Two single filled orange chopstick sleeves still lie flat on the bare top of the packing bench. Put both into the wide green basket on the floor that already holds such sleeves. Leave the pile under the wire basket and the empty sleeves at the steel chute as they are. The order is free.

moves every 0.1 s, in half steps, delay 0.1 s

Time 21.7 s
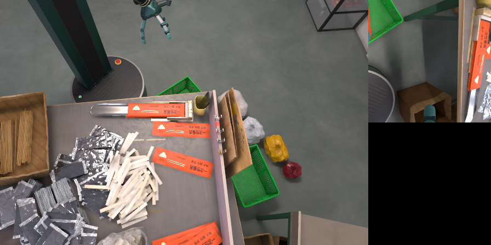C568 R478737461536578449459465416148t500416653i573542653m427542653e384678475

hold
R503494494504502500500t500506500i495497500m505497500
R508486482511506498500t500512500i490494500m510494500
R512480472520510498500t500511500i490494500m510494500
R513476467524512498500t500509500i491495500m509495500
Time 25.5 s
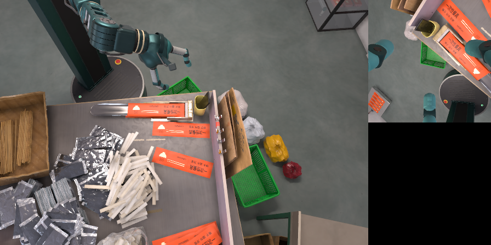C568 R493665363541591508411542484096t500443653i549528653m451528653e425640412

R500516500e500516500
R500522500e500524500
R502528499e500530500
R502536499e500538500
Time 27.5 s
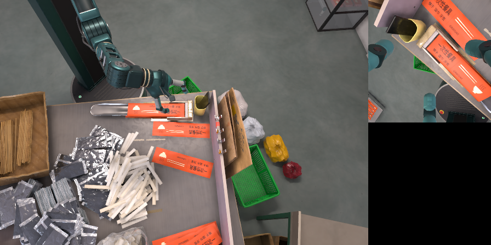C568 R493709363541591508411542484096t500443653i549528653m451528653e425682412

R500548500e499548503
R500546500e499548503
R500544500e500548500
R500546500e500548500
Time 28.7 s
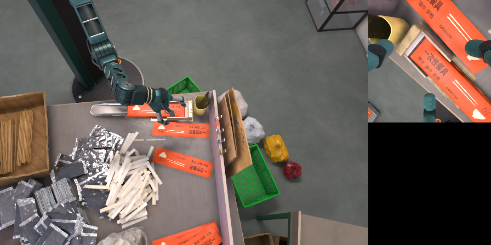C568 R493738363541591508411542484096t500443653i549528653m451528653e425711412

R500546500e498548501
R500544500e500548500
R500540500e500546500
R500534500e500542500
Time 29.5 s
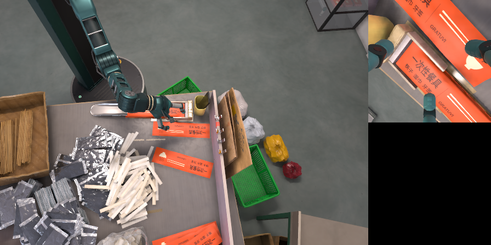C568 R493752363541591508411542484096t500443653i549528653m451528653e425728412

hold
hold
R496506489
R490510478
R486512471500498500500
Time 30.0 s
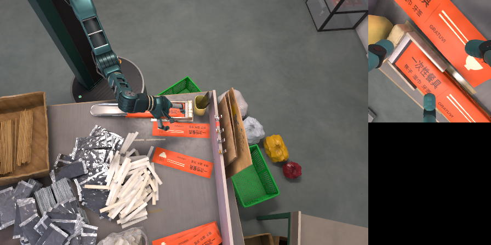C568 R493753363541591508411542484096t500443653i549528653m451528653e425728411

R487514470
R488520472
R490526478
R493532488
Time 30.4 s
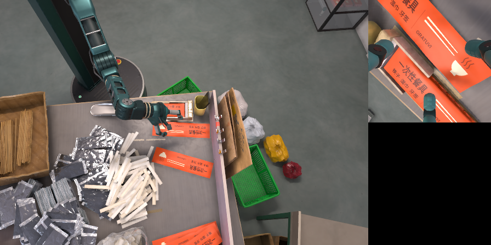C568 R491756356541591508411542483096t500443653i549528653m451528653e424723408

R497534495
R499532498
R500528500
R500524500
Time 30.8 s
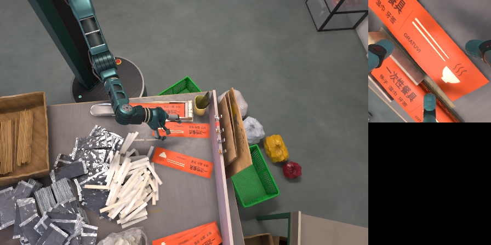C568 R490763355541591508411542483096t500443653i549528653m451528653e423723407

R501520502
R500516500
R500512500
R500506500
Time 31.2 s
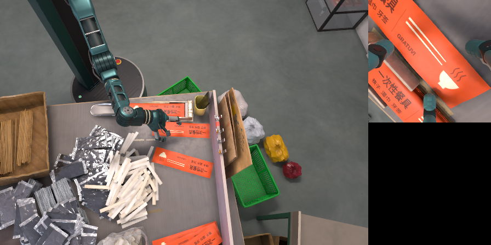C568 R490767355541591508411542483096t500443653i549528653m451528653e423723407

hold
hold
R500502500
R500506500
R500508500
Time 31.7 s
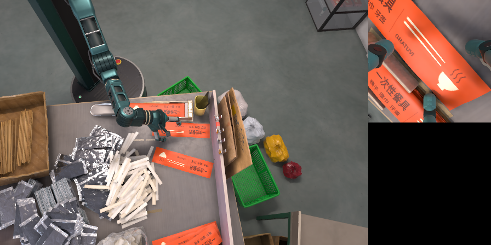C568 R490768355541591508411542483096t500443653i549528653m451528653e423723407

R500512500
R500516500500498500500m501500500
R500500500500500500500
hold
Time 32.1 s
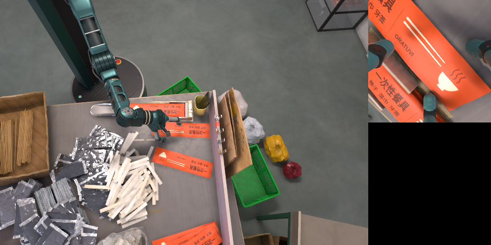C568 R490768355541591508411542483096t500443653i549528652m451528652e423723407

hold
hold
hold
hold
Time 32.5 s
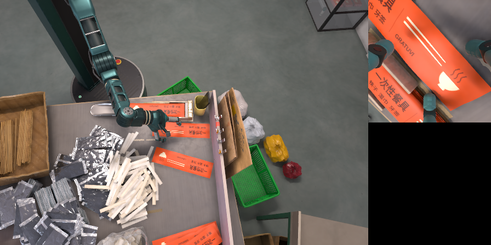C568 R490768355541591508411542483096t500443653i549528653m452528653e423724407

hold
R500502500500498500500t500504500i496498500m504498500
R498504501t500510500i491495500m509495500
R497504499t500511500i490494500m510494500
R497504499t500511500i490494500m510494500
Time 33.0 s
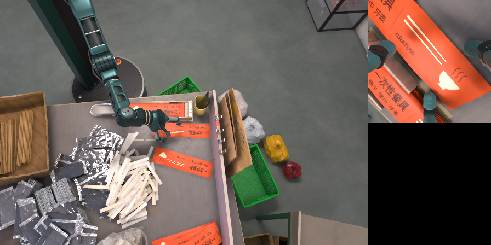C568 R490768355541591508411542482088t500448653i545526653m455526653e423723407

R497504499t500512500i501500500m510494500
Rt500511500m511494500
R497506499t500506500
Rt500504499i493496500m504497499
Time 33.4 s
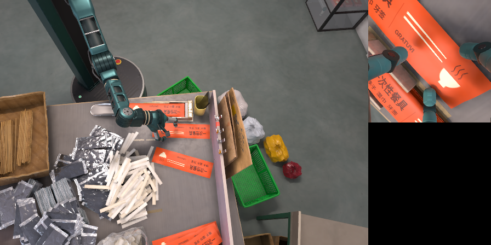C568 R489768355541591508411542482071t500463653i543525653m462522653e423723407

R496510498t500511497i481489497m513492496
Rt500519493i470483492m524486491
R497512499t500521491i464479487m531482486
R498512501t500513494i467481488
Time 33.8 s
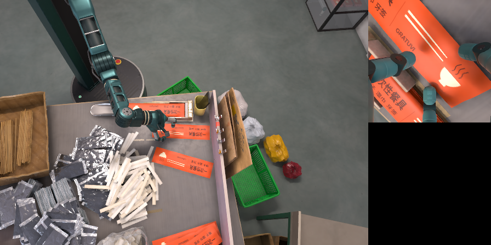C568 R489768354542591508411542482059t500476650i541524652m464521653e422723407

R498510501t500502499i470483490m528484488
R497504499t500495503i473485492m524486491
R497496499t500492504i476486494m521488493
R496484498t500493503i479488495m519489494
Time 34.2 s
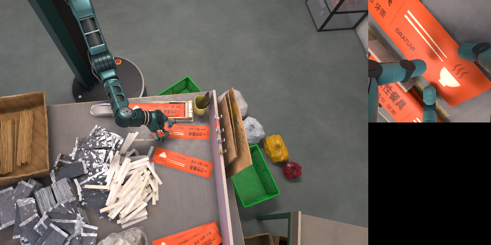C568 R489768354541591508411542482052t500485645i541523652m465520653e422723407

R497464495t500495502i480488495m518490494
R496446493i480489495m517490494
R493438492t500501500i478488495m519489494
R489442493t500502499i477487494m521488493
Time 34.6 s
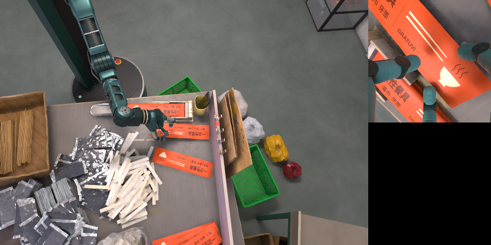C568 R488762353541591508411542482057t500478649i541523653m465520653e422722406

R490462494t500503499i476486494
Rt500501499i477487493
Ri477487494m520488493
Rt500499500i478487494m519489493
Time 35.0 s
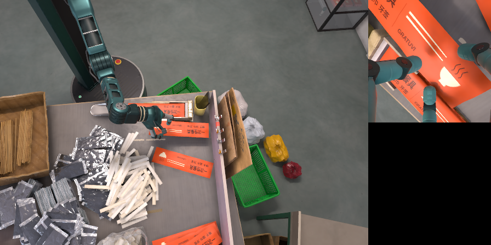C568 R486754352541591508411542482055t500481648i541523653m465520653e421720404

hold
R497498499i477487494m521488493
R487488501500502500500t500501500i476486493m521488492
R472476504499506498500m522487492
R457468509499508498500
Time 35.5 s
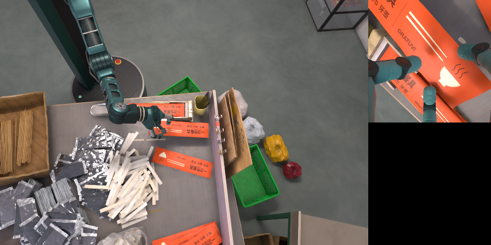C568 R485753352541591508411542483055t500480648i541523653m465520653e421720405

R445466513498510501500m521488492
R437468518498510501500t500499500i477487494m520488493
R433474525498510501500i478487494m520489493
R431478533498512501500t500498500
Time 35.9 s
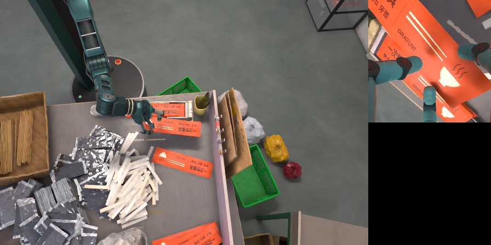C568 R475746354542591504410542488055t500481648i541523653m465520653e415728407

R431480540498512501500t500499500
R434484550500510500500t500501500i476486493m521488492
R440486560500508500500t500502500i475486493m522487492
R450490573500504500500t500502499i475485492m523487491
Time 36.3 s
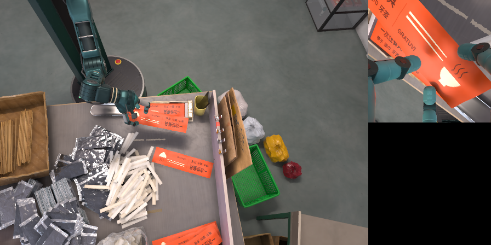C568 R460742362542591498409542495056t500479648i541523653m465520653e407738413

R459492584499500498500m522487492
R473496597499496498500t500499500i476486493m521488492
R485500606500490496500m521488493
R500506611501486495500
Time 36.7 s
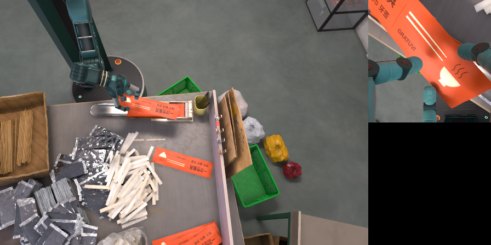C568 R451740379543590496410543496054t500481647i540523653m465520653e402747421

R510514610502484496500t500501500m522487492
R520522606502482496500t500501500
R528530604504482495500
R537540596507486496500m521488492
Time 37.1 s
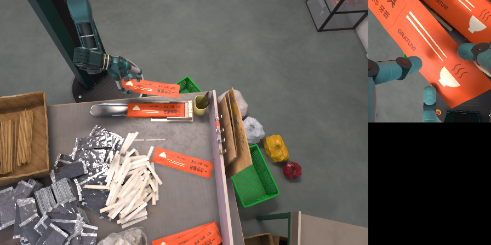C568 R452743401546589500412546487055t500481647i541523653m465520653e402755433

R541550587508490498500t500499501i477487494m521488493
R546564575507494500500m520488493
R547574565505498501500t500499501i478487494
R547584556505500504500t500499500m519489493
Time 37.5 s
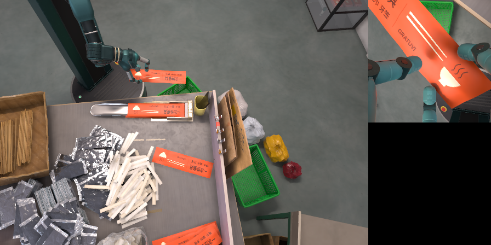C568 R460753420547588508414547482055t500480648i541523653m465520653e402762450

R543590547505502504500t500498500i479488494m518489494
R541594539503504505500i480488495m518490494
R541598534501504506500t500499500i479488494m519489494
R539600531500506504500t500502499i477486493m521488492
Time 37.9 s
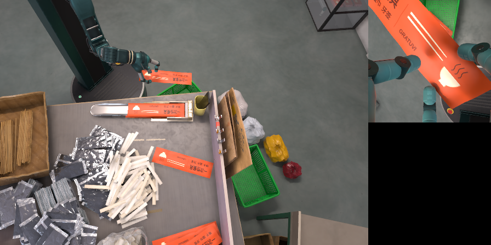C568 R469771430544589510412545484056t500478648i541523653m465520653e398766466

R539600528499506503500t500503499i475486493m522487492
R540600525498508501500t500503499
R540598525499510498500
R540596525501510497500i476486493
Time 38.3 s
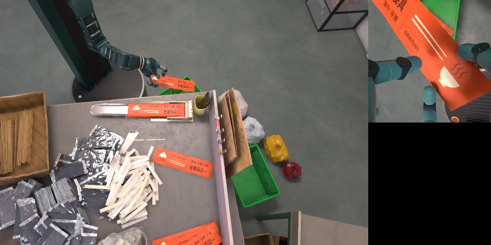C568 R477792437541591508410542488055t500481647i540523653m465520653e393767474

R540592525500510496500t500499501i477487494m521488493
R540586525500512493500t500498501i478487494m520489493
R537580525500512493500t500498501i479488494m519489494
R536574526500514493500t500498501i480488495m518490494
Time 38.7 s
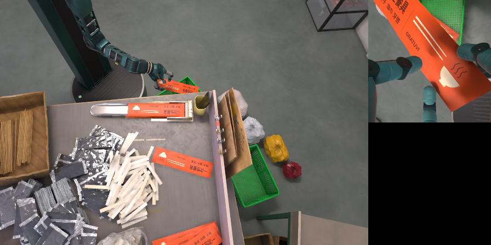C568 R485811442543590506410544495055t500480648i540523653m465520653e391767476

R537570527500514493500
R536564530500514493500i480489495
R537558532500514493500t500499500
R537554536500516493500m517490494
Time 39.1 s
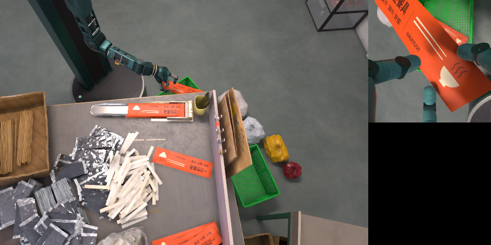C568 R493825448547588502412547503056t500479649i540523653m465520653e392767475

R538550541501516495500
R536542542501518497500t500501500i479488495m519489494
R537536543500520500500t500502499i478487494m520488493
R539530547500520504500t500502499
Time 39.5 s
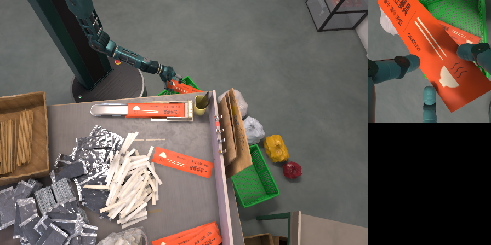C568 R500836456550586497414550513056t500478649i540523653m465520653e398766474

R539524547501522506500
R534518547502524511500
R531510549501524513500
R528500548503524517500t500499500
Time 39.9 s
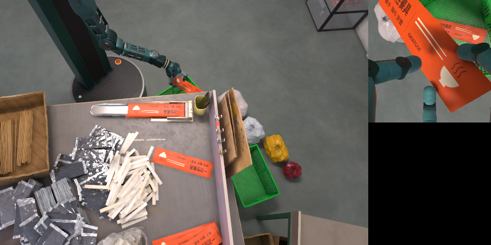C568 R508841466545588490416546527055t500480648i540523653m465520653e410765475

R524494546503524517500m519489493
R521488541503520517500i479488494
R515486533504516514500t500501500i478487494m520488493
R508490518i477487493
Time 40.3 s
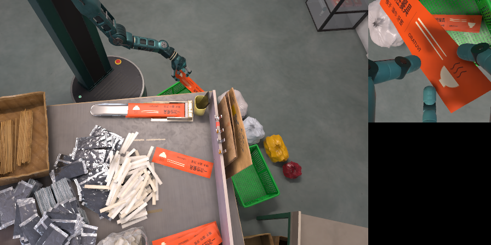C568 R512841475533593484417536542056t500479648i540523653m465520653e422761481

Rm521488493
hold
R503498501500500500500m520488493
Rt500499500i478487494m520489493
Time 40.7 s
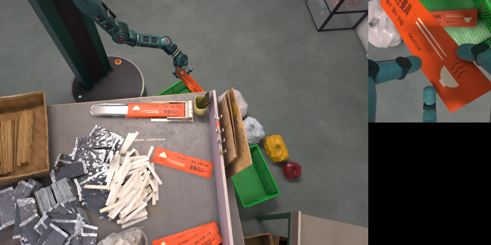C568 R513840477529594484417533545055t500480648i540523653m465520653e425760482

R500500500i479488494
Rm519489493
Ri478487494m520489493
Rt500501500m520488493
Ri477487493
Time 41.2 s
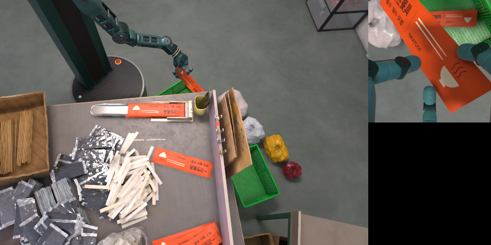C568 R513840477529594484417533545055t500480648i540523653m465520653e425760482

R500502500
R500508500e503506501
R500516500i478487494e501516502
R500526500t500499500i479488494m519489493e500528500
R500534500e500536500
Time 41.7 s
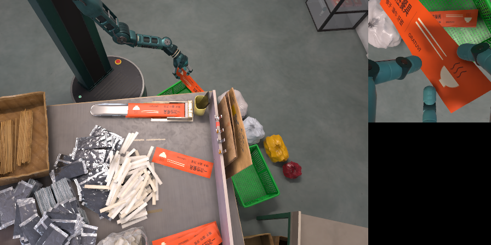C568 R513842477529594484417533545055t500480648i540523653m465520653e425761482

R500540500m519489494e501540502
R500548500i478487494m520489493e505540501
R500554500t500501500m520488493e508540502
R500552500e505542501
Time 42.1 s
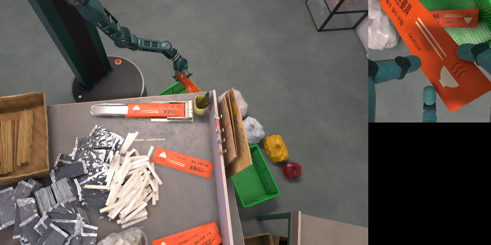C568 R513851477529594484417533545055t500479648i540523653m465520653e426768482

R500544500i477487493e500544500
R500540500e500544500
R500542500i478487494e500542500
R500542500t500499500e500544500
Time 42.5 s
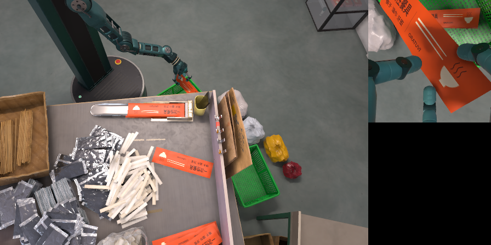C568 R513861477529594484417533545055t500480648i540523653m465520653e426777482

R500542500m519489493e500544500
R500542500i479488494e500544500
R500544500i478487494e500542500
R500542500m520488493e500544500
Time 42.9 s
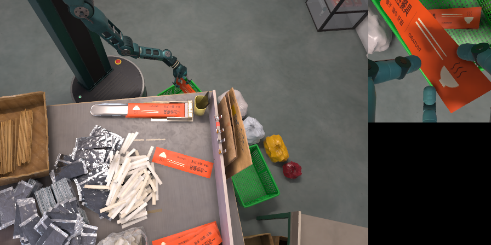C568 R513870477529594484417533545055t500479648i540523653m465520653e426786482

R500540500t500501500e498544501
R500542500i477487493e500544500
R500542500e500542500
R500542500e500542500
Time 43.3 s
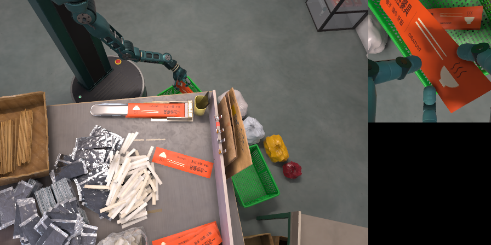C568 R513878477529594484417533545055t500480648i540523653m465520653e426795482

R500544500i478487494e501542502
R500542500t500499500e500544500
R500542500m519489493e500544500
R500540500i479488494e498544501
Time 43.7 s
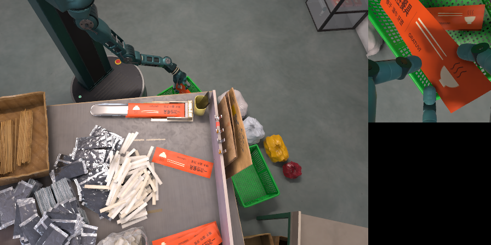C568 R513887477529594484417533545055t500480648i540523653m465520653e426804483

R500542500e500544500
R500544500t500501500i478487494m520488493e500544500
R498544501e500544500
R500542500i477487493e500542500
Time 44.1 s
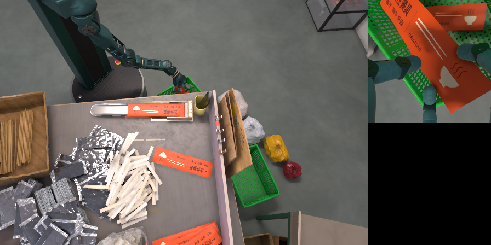C568 R513896477529594484417533545055t500480648i540523653m465520653e426813482

R500540500e500542500
R500540500i478487494e500542500
R500540500t500499500i479488494m519489493e500542500
R500540500e500542500
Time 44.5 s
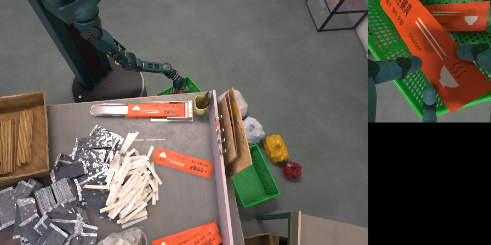C568 R513905478529594484417533545055t500480648i540523653m465520653e426821482

R500536500t500498501m518489494e497544499
R500528500t500499500m519489493e492544498
R500518500t500501500i478487494m520488493e493532500
R500508500e497514499
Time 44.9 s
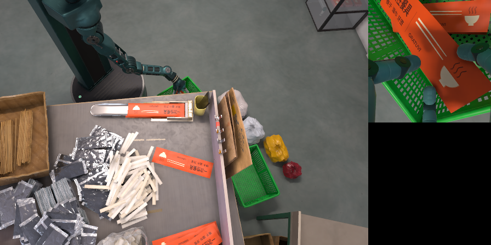C568 R513911478529594484417533545056t500479648i540523653m465520653e425830482

R500502500
hold
Rt500499500i479488494m519489493
Rm519489494
Rt500498500i480488494m518490494
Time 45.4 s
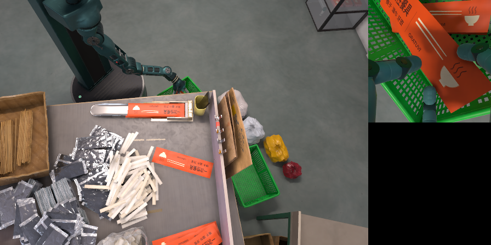C568 R513912478529594484417533545055t500479648i540523653m465520653e425832482

R500504500t500499500i479488494m519489493
R500516500t500501500i478487494m520488493e500516500
R500530500t500503499i476486493m522487492e500532500
R498544501e500542500
R500552500e507540500
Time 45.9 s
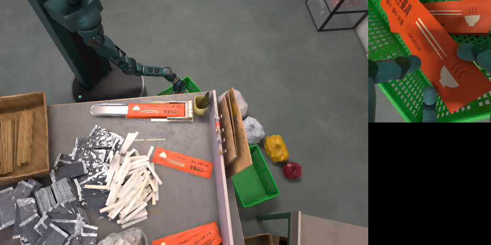C568 R513915478529594484417533545055t500480648i540523653m465520653e425835482

R500554500t500499500i477487493m521488492e510540501
R500548500t500499501m520488493e505540501
R500540500i478487494e500542500
R500540500e500542500
